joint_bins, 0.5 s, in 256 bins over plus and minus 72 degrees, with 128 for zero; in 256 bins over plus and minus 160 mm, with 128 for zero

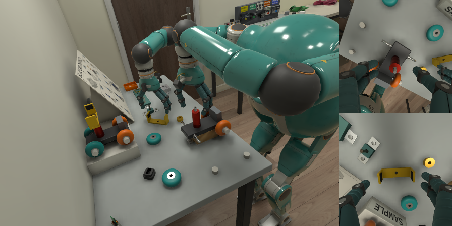R joints 108 65 -73 96 98 -92 -79, 531 -198 77, 0 -1 -100, -69 72 0, 108, tips 0 -63 145, 12 62 147, -12 62 147. L joints 116 40 -61 98 100 -104 -155, 442 0 148, 0 0 -100, 48 -88 0, 72, tips 0 45 146, 12 -44 147, -12 -44 147. Torso joints 411. Base. Camera 679 493 489, -24 -80 -54, -91 38 -16

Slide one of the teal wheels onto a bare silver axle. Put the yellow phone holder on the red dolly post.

128 128 128 128 128 128 128 219 128 128 128 128 128 128 128 128 128 124 135 128 119 127 129 141 147 128 128 128 128 128 128 128 128 128 128 128 128 128
